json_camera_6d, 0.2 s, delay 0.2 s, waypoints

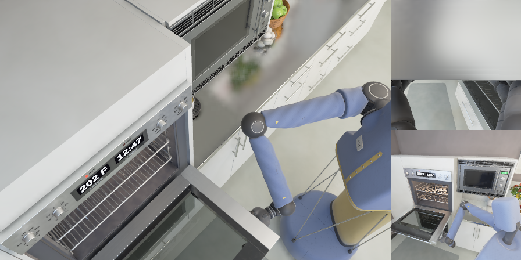R 202 491 1677, -88 43 -21, -48 -81 33, 130, tips 0 -77 177, 15 75 178, -15 75 178. Camera 2624, 0 -53 -85
{"arm": {"position": [0.202, 0.491, 1.677], "rotation": [0.025, -0.395, -0.919, -0.481, -0.810, 0.335], "gripper": 0.130, "thumb": [0.000, -0.077, 0.177], "index": [0.015, 0.075, 0.178], "middle": [-0.015, 0.075, 0.178]}}

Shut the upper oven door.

{"arm": {"position": [0.200, 0.484, 1.666], "rotation": [0.017, -0.395, -0.918, -0.477, -0.810, 0.340], "gripper": 0.130, "thumb": [0.000, -0.078, 0.177], "index": [0.015, 0.075, 0.178], "middle": [-0.015, 0.075, 0.178]}}
